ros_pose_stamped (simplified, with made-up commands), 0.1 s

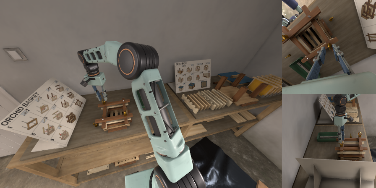R 537 272 190, 0 0 -100, 31 95 0, 30. Base. Camera 3 116 630, 75 -17 -64, -22 -98 0
pose: {position: {x: 0.5374, y: 0.2723, z: 0.1902}, orientation: {x: 0.159, y: 0.987, z: -0.002, w: 0.000}}
gripper: {position: 0.0300}
base: {forward: 0.0000, left: 0.0000, turn_left: 0.000}

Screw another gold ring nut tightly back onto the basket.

pose: {position: {x: 0.5280, y: 0.2806, z: 0.2123}, orientation: {x: 0.042, y: 0.999, z: -0.002, w: 0.000}}
